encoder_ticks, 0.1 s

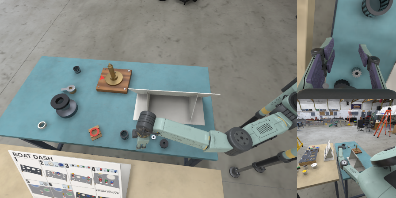R joints -23 100 86 45 89 90 160, 949 0 49, 17 -1 -99, -3 -100 0, 49. Torso joints 566. Base. Camera 914 250 858, -4 -53 -85, -99 12 -3
1788,3185,3029,2556,3059,3076,3865,49,566,0,0,2048

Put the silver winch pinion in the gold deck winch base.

1766,3185,3025,2601,3056,3076,3852,49,566,0,0,2048
